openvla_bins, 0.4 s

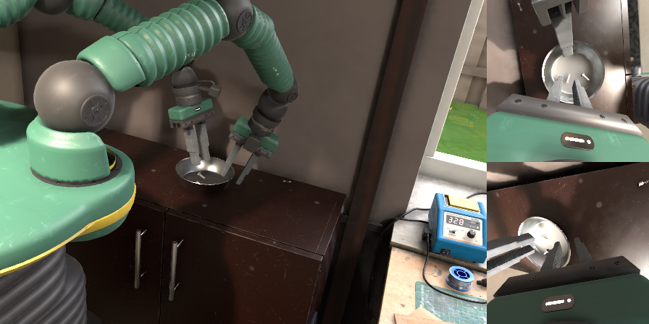R -27 32 1277, -45 77 46, 88 48 6, 32. L -110 -11 1295, 15 93 34, -64 35 -68, 24. Base. Camera 651, 11 -88 -45

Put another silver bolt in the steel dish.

148 98 94 128 128 128 74 105 94 88 129 128 128 56 128 128 128
